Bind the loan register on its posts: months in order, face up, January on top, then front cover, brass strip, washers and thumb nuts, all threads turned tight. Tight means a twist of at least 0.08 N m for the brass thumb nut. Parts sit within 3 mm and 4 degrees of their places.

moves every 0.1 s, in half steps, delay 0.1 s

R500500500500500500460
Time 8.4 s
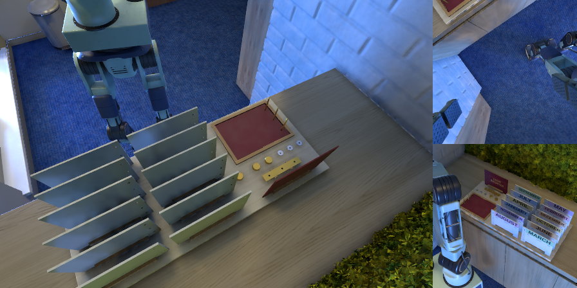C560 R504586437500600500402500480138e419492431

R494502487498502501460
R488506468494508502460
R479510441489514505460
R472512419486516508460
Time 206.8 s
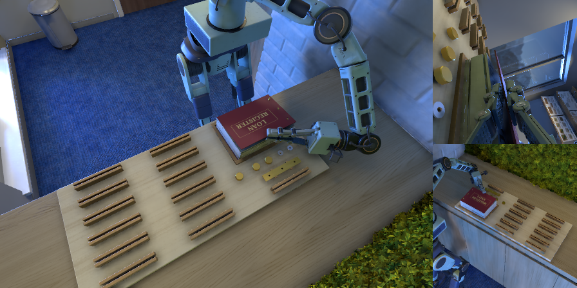C560 R551647343400500507500400509008e586595399

R494498470498500490528
R492494462495500489500
R493490464496502491500
R498480475492508486500
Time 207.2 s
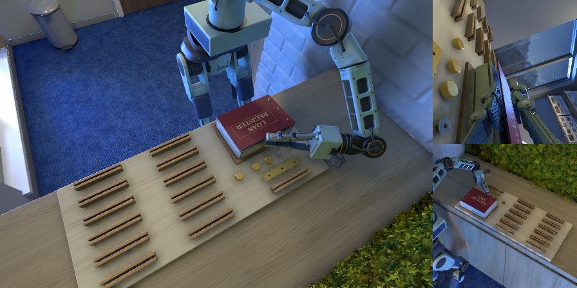C560 R550646337400506507495401510017e584594396

R503472488486512478500
R505464491484514472500
R507464491483514470500
R507472491483516470500
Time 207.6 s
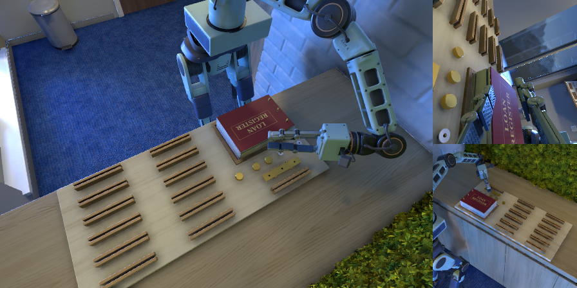C560 R551640333404525515478405521036e580586392

R508482492484516472500
R509490490484516472500
R508494488481516471500
R508496488483516470500
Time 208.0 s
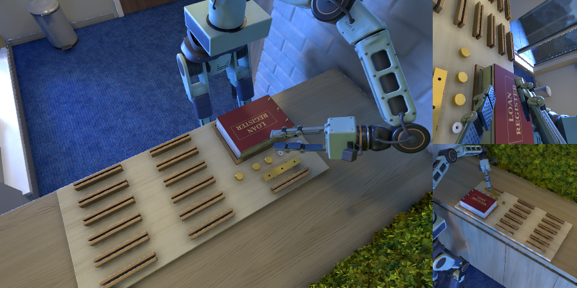C560 R552636331415548521462415537036e576573389

R509496490483516470500
R509496490483516470500
R507496491484514472500
R508494488482514473500
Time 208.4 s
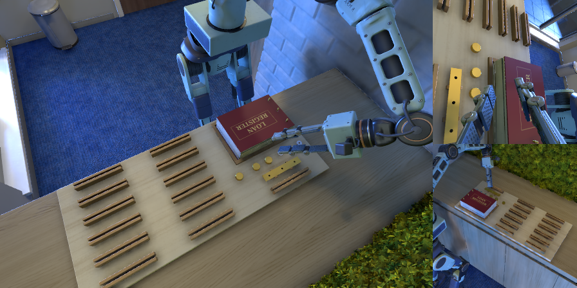C560 R554635329430568523450431552036e570562389

R510494487481516471500
R509496490482516468500
R509496490483516470500
R508494488483516470500
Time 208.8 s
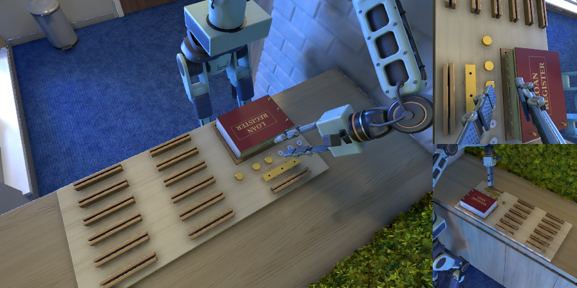C560 R556634326450584520443450566036e564550390

R510494487483514470500
R510494487483514470500
R509496490481516471500
R506508489481516471500
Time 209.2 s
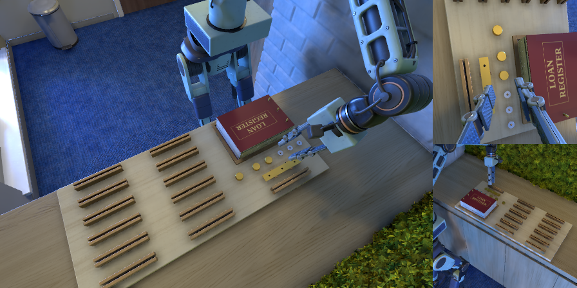C560 R558633323471595513443472577036e557539393

R509526490483516470500
R506556493484514472500
R503578497486510478500
R502566499491508484500
